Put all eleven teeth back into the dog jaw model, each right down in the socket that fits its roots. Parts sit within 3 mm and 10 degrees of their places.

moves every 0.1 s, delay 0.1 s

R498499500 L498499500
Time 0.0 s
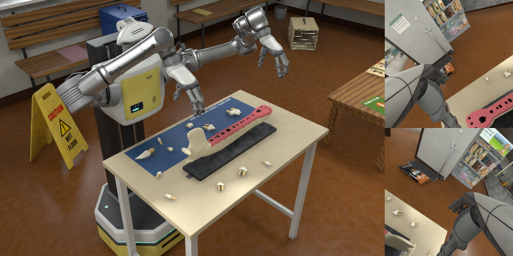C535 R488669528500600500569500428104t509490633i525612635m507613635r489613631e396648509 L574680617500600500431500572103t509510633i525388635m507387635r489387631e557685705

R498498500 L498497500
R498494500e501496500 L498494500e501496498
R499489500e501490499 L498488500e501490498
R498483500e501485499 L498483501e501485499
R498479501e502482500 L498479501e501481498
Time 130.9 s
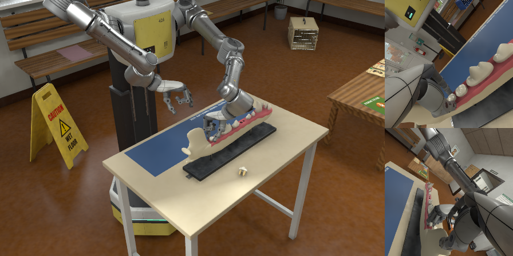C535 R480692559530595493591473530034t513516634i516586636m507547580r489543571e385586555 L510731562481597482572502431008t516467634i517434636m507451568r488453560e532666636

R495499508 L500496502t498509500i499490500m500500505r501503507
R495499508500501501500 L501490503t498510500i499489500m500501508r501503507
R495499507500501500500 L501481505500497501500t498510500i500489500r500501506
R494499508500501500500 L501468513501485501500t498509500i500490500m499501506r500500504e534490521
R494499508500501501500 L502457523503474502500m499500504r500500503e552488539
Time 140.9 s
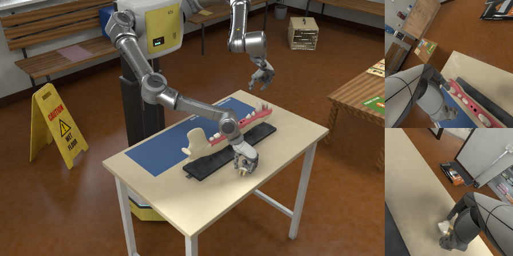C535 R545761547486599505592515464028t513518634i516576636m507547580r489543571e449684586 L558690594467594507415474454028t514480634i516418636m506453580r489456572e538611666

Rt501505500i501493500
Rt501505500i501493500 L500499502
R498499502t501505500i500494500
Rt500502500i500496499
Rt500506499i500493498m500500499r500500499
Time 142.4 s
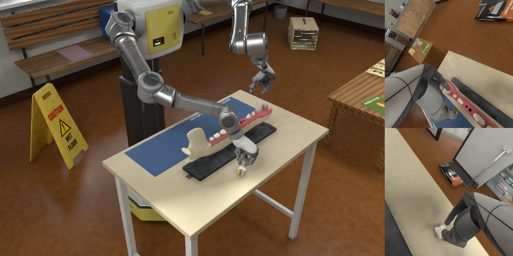C535 R545752549488599506591513461005t516532633i518559633m507547570r489544563e446681583 L559693591464593502414468459028t514480634i516418636m506453580r489456572e539613666

R502460523507514480500t500498501i499505502m499500510r500499509 L503510491488506505500
R500478515506511484500t500501501i499502502 L502506495492504503500e506505503
Rt500503501i499501502r500499506
Ri501496501
R500499501500500500500t501505501i501494500
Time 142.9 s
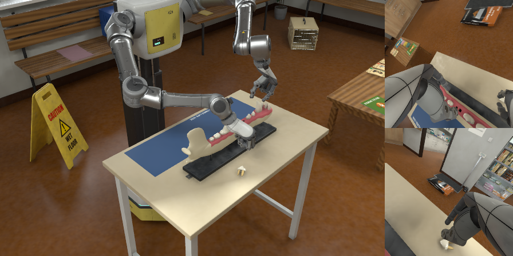C535 R546739556511599513586497448004t516534634i517561636m506547580r489544571e431684578 L560697587459591493414459470028t514480634i516418636m506453580r489456572e544614669

R500498502t501505500i501494499
Rt501505500
R499495502t501505500e504497501 L499495503e498503496
R499488502t501505500e504489501 L499489502e498496496
R500480501t501505500e505481501 L499481502e499489496
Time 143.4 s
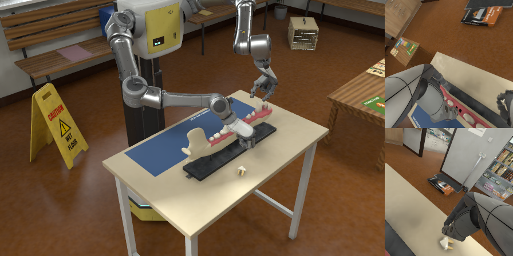C535 R546738556511599513586497448000t517541635i518555635m506547580r489543571e431683578 L560696587459591493414459470028t514480634i516418636m506453580r489456572e544613669

R500476502t500502500e505478501 L499476503e499486497
R500476502t501505498i501495498m500500499r500500499e505480501 L500476503e498486497
R500480502i501494498m500500497r500500497e505482502 L500481502e498489496
R500489502m500500496r500500497e505486503 L500489502e498494495
Rr500500497
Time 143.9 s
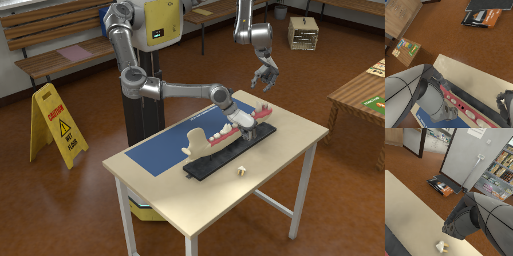C535 R546726556511599513586497448000t517543634i518555635m506547578r489544569e431673578 L560685587459591493414459470028t514480634i516418636m506453580r489456572e544602669

Rm500500497r500501497
hold
hold
Rt501504499i501496499 L499498503500500500500
R499501500499499501500t500500499i500501500 L499499504
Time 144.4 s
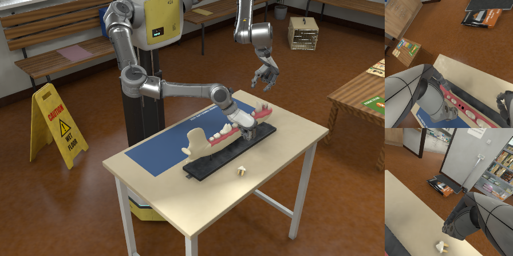C535 R546727556511599513586497448000t517542634i518555635m506547574r489544566e431671578 L560685587459591493414459470028t514480634i516418636m506453580r489456572e544601669

R499506498t497485501i498517502m500500503r500499503 L499501505501499499500
R500510496499498503500t495471500i497532501m500500505r500499505 L499502506502499499500
R499513495499497504500t495471500i498533500m500500505r500499505 L499502506503498499500
R500513494498496504500i499521498 L500502506503498498500
R500514495498495505500 L499502506503498498500
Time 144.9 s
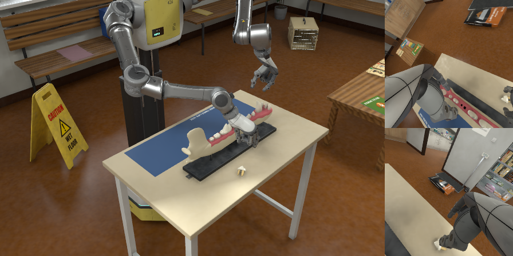C535 R546732553506599512588501452037t512514635i516588637m506547579r489543571e434671579 L560686588460592495414461467028t514480634i516418636m506453580r489456572e543601668

R499514495498495506500i500502499 L498501506503498498500
R499513494498495506500 L499501505503498498500
R500513495498495506500 L499501505503499498500
R499514495497496506500 L499501505503499499500
R499514496497496505500 L499501505503498499500
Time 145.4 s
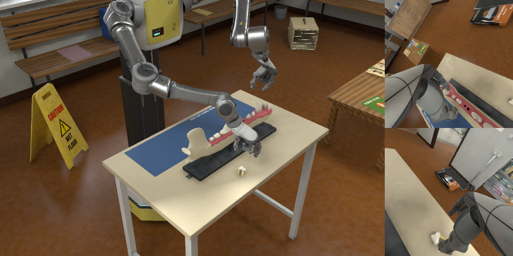C535 R545741549494599509591509460044t512510634i516592635m506547580r489543571e442670581 L559687590464593500414466462028t514480634i516418636m506453580r489456572e541602667

R499514496498495505500 L499501506503498498500
R499514498498496504500 L498501506504498498500
R498514500498497504500 L498501506503498498500
R497513501 L499502506503498498500
R498510502 L499502507503498498500
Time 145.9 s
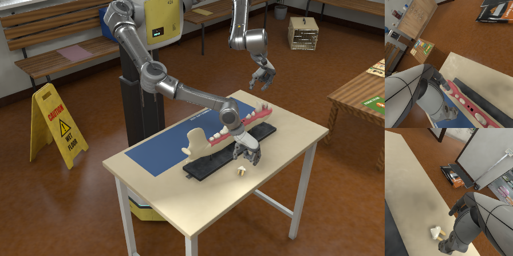C535 R545749546485599505593515467044t512510634i516592635m506547580r489543571e450671586 L559688592467594504414471457028t514480634i516418636m506453580r489456572e539604665

R497507502 L499502506502499499500
R498504503 L499501505
R499501503 L499501504
hold
hold
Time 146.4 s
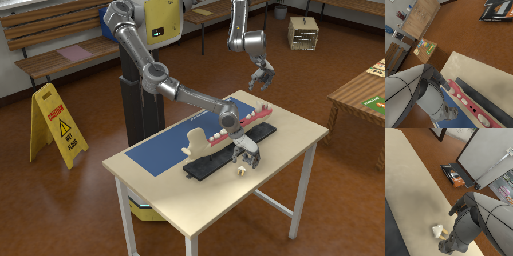C535 R544753546485599504593515466044t512510634i516592635m506547580r489543571e451673588 L559690594468594506415474455028t514480634i516418636m506453580r489456572e539604664

hold
hold
hold
R498498502
R497498502
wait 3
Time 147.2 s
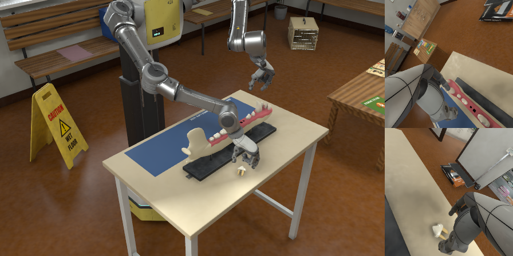C535 R544753546485599504593515466044t512510634i516592635m506547580r489543571e450673587 L559690594468594506415474455028t514480634i516418636m506453580r489456572e539604664

R498504503500502500500t500501499i500496500
R497511504500504500500t500502500i500494500
R497515504500504500500t500503500
R497514504500503500500t500503500i500495500
R497511503500502500500i500495500
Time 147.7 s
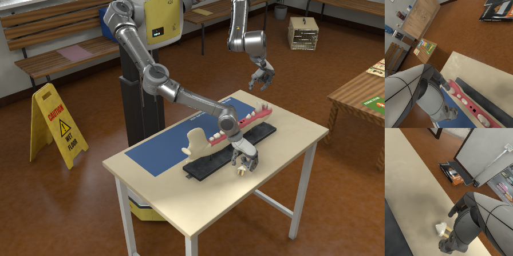C535 R543758547485599506591516462038t512512634i516586635m506547580r489543571e451675589 L559690594468594506415474455028t514480634i516418636m506453580r489456572e539604664

R497507503t500502500i500495500
R498502503t500503500i500495500
Ri500495500
R498499502t500503500
Rt500503500i500496500
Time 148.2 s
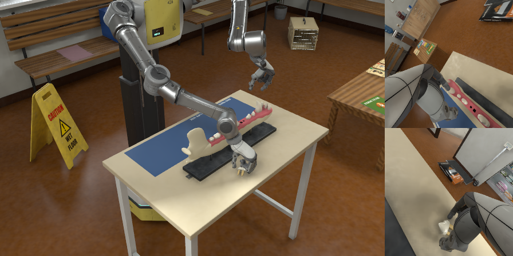C535 R543761547486599506591516461031t513516634i516579635m506547580r489543571e452677591 L559690594468594506415474455028t514480634i516418636m506453580r489456572e539604664

Rt501504500i500496500
Rt501504500i500496500
Rt501504500i500495500
Rt501504500i500495500
Rt501504500i500495500
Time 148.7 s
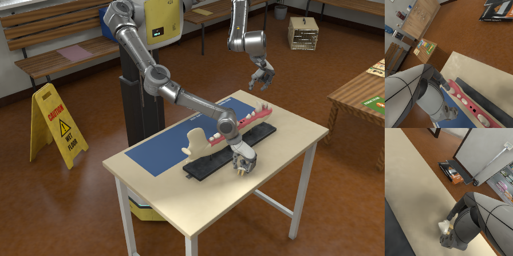C535 R543761547486599506591516461023t514521634i516574635m506547580r489543571e452677591 L559690594468594506415474455028t514480634i516418636m506453580r489456572e539604664

Rt501504500i500495500
Rt501504500i500495500
Rt500501500i500498500
Rt500505499i500494498m500500499r500500499
Rt500510498i501490497m500500496r500500497
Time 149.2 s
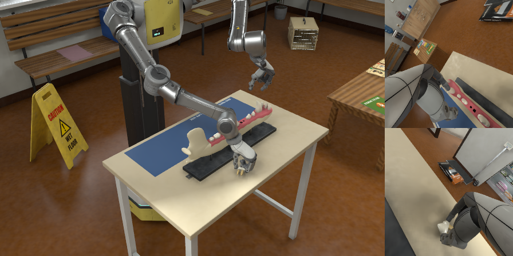C535 R543761547486599506591516461018t514524634i516570636m506547580r489543571e452677591 L559690594468594506415474455028t514480634i516418636m506453580r489456572e539604664

Rt501512498i502490497
Rt501512498i502490498m500500497r500500497
Rt500512498m500500497r500500497
Rt501511498i501490497m500500497r500500497
Rt501511498m500500497r500500497
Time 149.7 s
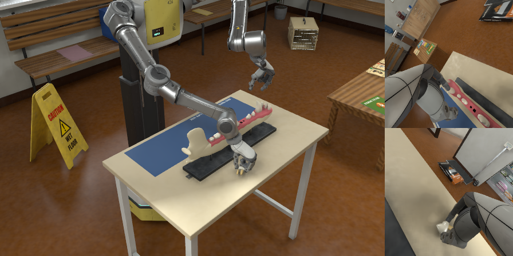C535 R543761547485599506591516461014t515527634i517567635m507547574r489543566e452677591 L559690594468594506415474455028t514480634i516418636m506453580r489456572e539604664

Rt500509498i500492497m500500497r500501497
Rt500506499i500496499m500500497e506504507
Rt500506499i500495499r500502499e507510511
Re508513514
Rt500508498i501493498m500500501e509512515
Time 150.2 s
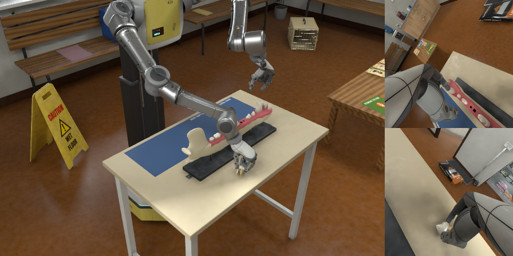C535 R543761547485599506591516461013t515528634i517566635m507547570r489545563e452679592 L559690594468594506415474455028t514480634i516418636m506453580r489456572e539604664

Rt501510498i502491498m500501500e510511515
R499501503t501511498i502490497m500501499r500500499e512507514
R501501500t501511498m500501498r500501498e517499512
R503501498e523491511
R505501497t501512497i501490497m500500499
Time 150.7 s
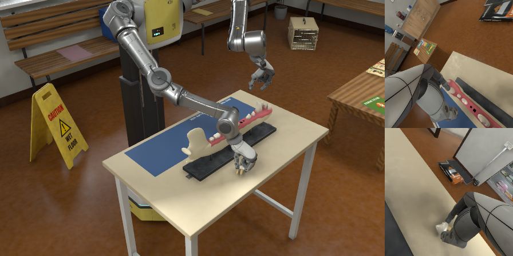C535 R543761546485599506591516461012t515528634i518564635m507548569r489546562e455683598 L558690594468594506415474455028t514480634i516418636m506453580r489456572e539604664

R507501500500499500500t501512497m500500499r500500499
R508503507500498500500t501512497e528477510
R504502504t501513498i501493498e518477503
R495499494499502499500t501509499i500498500m500500501r500500501e511484500 L500499501
R495499494t501510499m500500503r500499502e504494502
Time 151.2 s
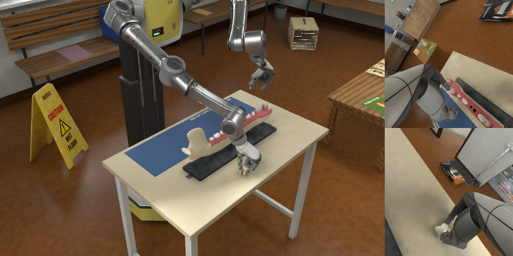C535 R547761545484599506591517463012t515526634i518561634m507548568r489546560e468672602 L558690594468594506415474455028t514480634i516418636m506453580r489456572e538605664

R496500499499501499500t501509499i500496499r500499503e499499501
Rt501509498m500499503
Rt501509498
Rt501508498i501498499m500500502r500500501
Rt500501500i500507501m500500502r500499503
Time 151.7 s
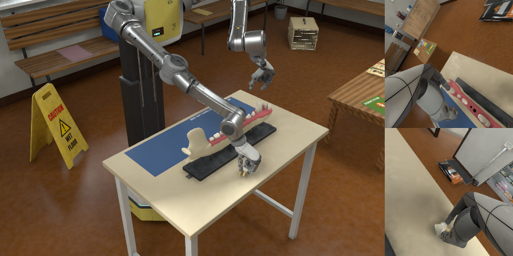C535 R547761543485599506591516461010t515528634i517562635m507547572r489545564e470670602 L559689594468594506415474455028t514480634i516418636m506453580r489456572e539605664

Rt499493500i499517501m500498505r500499506
R497499504t498490500i498520501m500498505r500498507e494501495
Rt498490500m500499504e491501492
R496496504m500501504r500500502e493500493
Rt500498500i500505500e496500496
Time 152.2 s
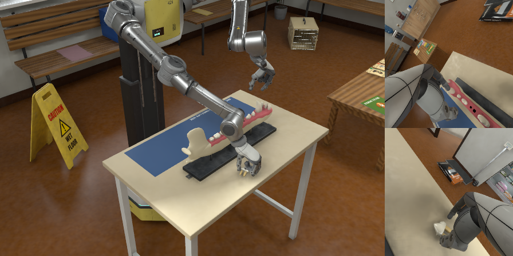C535 R547761543485599505591516461029t513518634i516581636m507546578r489543571e467670599 L559690594468594506415474455028t514480634i516418636m506453580r489456572e539604664

R496495505
R497496504t500501500i500501500
R497499504
R497500505i500499500e509504513
Re505502508
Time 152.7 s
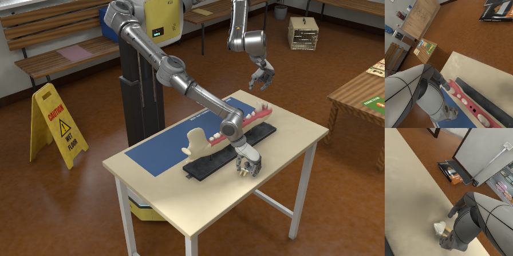C535 R547761543486599505591515461031t513518634i516584636m507547580r489544571e467670599 L559689594468594506415474455028t514480634i516418636m506453580r489456572e539604664

hold
hold
R494498506499502498500
R491499510499505495500e455501464
R489500510499505494500e463504475
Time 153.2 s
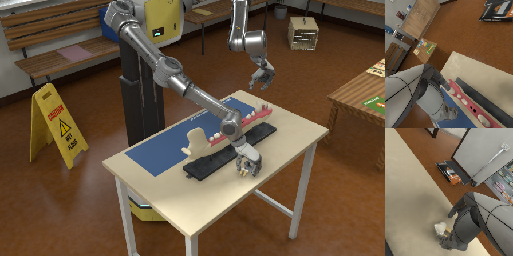C535 R546761544488599504590513459031t513518634i516584636m507547580r489544571e463670596 L559690594467594506415473455028t514480634i516418636m506453580r489456572e538604664

R492499510499504494500
R495499509500503496500
R498499506500501497500
hold
hold
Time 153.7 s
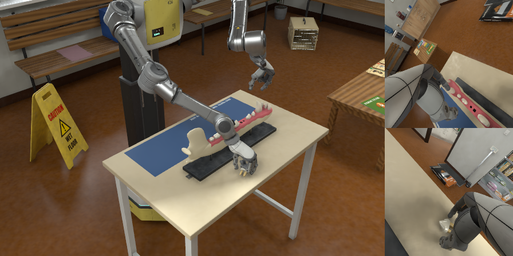C535 R544762546496600504588506454031t513518634i516584636m507547580r489544571e449672586 L559689594468594506415474455028t514480634i516418636m506453580r489456572e539604664

hold
Ri500498500
Rt500504500i500495500
Ri500495500
Rt501504500i500494500
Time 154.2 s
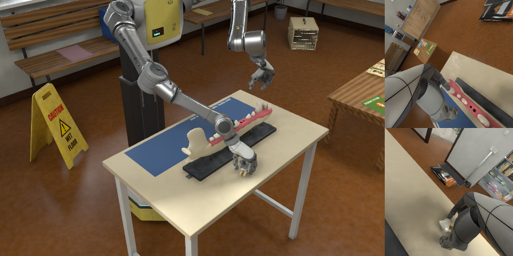C535 R544762546496600504589505454027t513520634i516580636m507547580r489544571e449672586 L559690594468594506415474455028t514480634i516418636m506453580r489456572e539604664

Rt501504500i500494500
Ri500494500
Rt501504500i500494500
Rt501504500i500494500
Rt500501500i500497499
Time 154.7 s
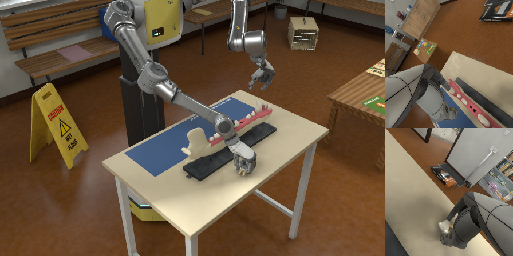C535 R544762546496600504589505454019t514524634i516573636m507547580r489544571e449672586 L559690594468594506415474455028t514480634i516418636m506453580r489456572e539604664

Rt500505499i501493498m500500498r500500499
Rt501510498i502489497m500500496r500500497
Rt501513497i502489497r500500497
Rt501513497i501488497m500500496r500500497
Rt501513497m500500497r500500497
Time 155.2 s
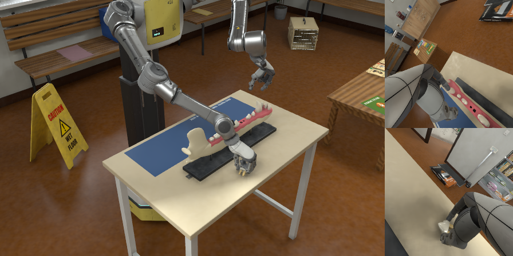C535 R544762546496600504589505454018t514525634i517571635m507547577r489544569e449672586 L559690594468594506415474455028t514480634i516418636m506453580r489456572e539604664

Rt501512498m500500497r500500497
Rt501512498m500500497r500500497
Rt501512498i502488497m500500497r500501497
Rt501512497m500500497r500501497
R498490503500501500500t501512497m500500497r500501497 L500504498497501503500
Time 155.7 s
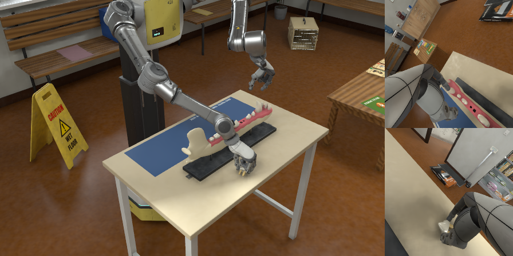C535 R544762546496600504589505454018t514525634i516571635m507547571r489544564e449672586 L559690594468594506415474455028t514480634i516418636m506453580r489456572e539604664

R498479503500503499500t501512497m500501497 L500509493493503507500
R498463507500510494500t501512498r500501498 L502513490489505512500
R497448514501519488500t501512498m500501499 L504516488485507516500
R496443520502525483500t501512498r500501499 L504516488483508518500e523522511
R497447524502527480500t501512498 L503516489483508518500
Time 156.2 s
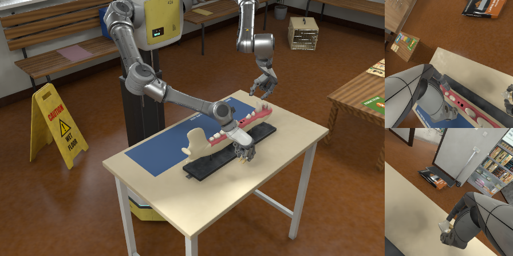C535 R544743550509599504577495437018t514525634i516571635m507548568r489546560e437669579 L559696587450586493419450469028t514480634i516418636m506453580r489456572e545609667

R498453528502528480500t501512498 L503515489483508518500
R499458531502529480500t501512497e491529513 L503516489483508518500
R500462535501530480500t501512497e502530518 L501517489482507518500
R501464537501529480500t501512497e512530522 L496518490483507517500
R501470535501523484500t501512498e517525521 L492515493487505512500
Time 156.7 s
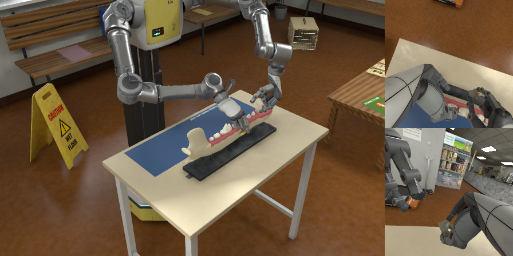C535 R544719565545589492528477407018t514525634i516571635m507548568r489546560e425682582 L558704579423561480438422500028t514480634i516418636m506453580r489456572e555624673

R500478531501516490500t501512498e518517517 L489510496493502507500
R500488520500509495500t501512498 L491505499
R500495508t501512497 L495501501
Rt501512497 L498500502499500500500
Rt501512497 L499499502
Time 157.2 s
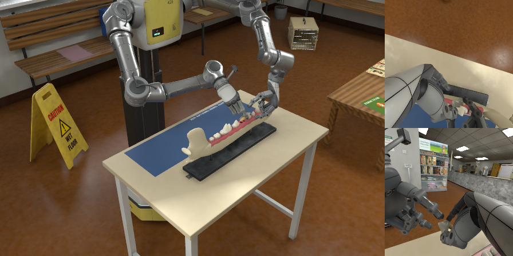C535 R545710575555582483505476403018t514525634i516571635m507548568r489546560e431690589 L555708577417552478445417509028t514480634i516418636m506453580r489456572e556633674

Rt501512498
Rt501512498
Rt501512498
R500500501t501512498 L498498502
Rt501512497 L498498502
Rt501512497
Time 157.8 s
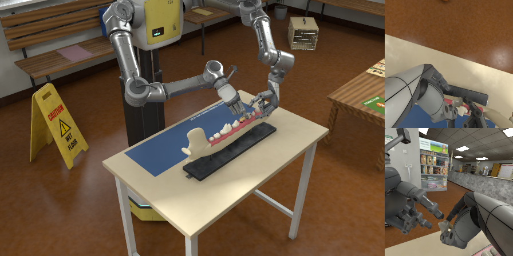C535 R545711575554582483506476403018t514525634i516571635m507548568r489546560e431690589 L555708577417552478446417510028t514480634i516418636m506453580r489456572e556633674

Rt500512497
Rt500512498
Rt500512498 L497500502t501497500i500503500
Rt500512498 L492503501499500499500t501495500i500505500
Rt500512497 L487506500498501499500t501495500i500505500
Rt500512497 L487506499t501496500i500505500
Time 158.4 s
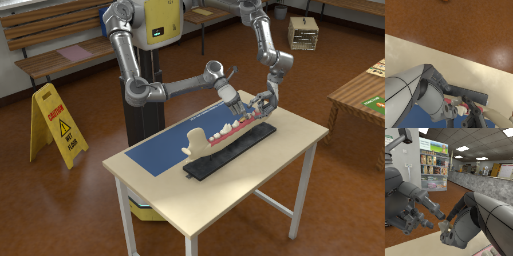C535 R545711575554582483506476403018t514525634i516571635m507548568r489546560e431690589 L553709577417552478445417510024t514478634i517421636m506453580r489456572e557633674

Rt500512497 L488506499t501496500i500506500
Rt500512498 L490505499t501496500i500506500
Rt500512498 L493503500t501496500i500506500
Rt500512498 Lt501496500i500506500
Rt500512497 L498499502t501496500i500506500
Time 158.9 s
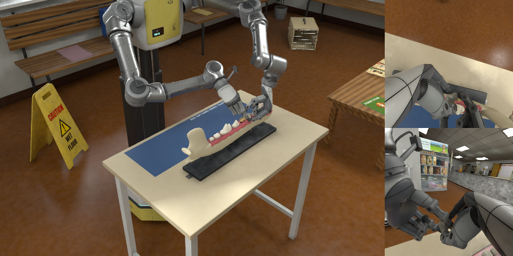C535 R545711574554582483505476403018t514525634i516571635m507548568r489546560e431690589 L548712575417552478445417512014t515471634i517429636m506453580r489456572e556634673

Rt500512497 Lt501496500i500506500
Rt500512497 Lt500496500i500506500
Rt500512498 Lt501496500i500503499
Rt500512498 L499498502t500498500i500501499
Rt500512498 Lt500496499i501507498m500500499r500500499
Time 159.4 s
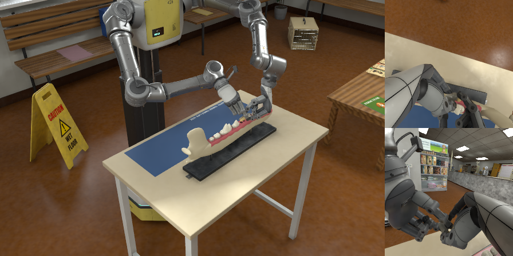C535 R545711575554582483506476403018t514525634i516571635m507548568r489546560e431690589 L548712575417552478445417512006t516466634i517436636m506453581r489456572e556634673

Rt500512497 Lt501492498i502512497m500500496r500500497
Rt500512497 Lt501489497i503515496
Rt500512497 Lt500490497m500500497r500500497
Rt500512498 Lt501489497m500500497r500500497
Rt500512498 Lt501489496i501513495m500500497r500500497
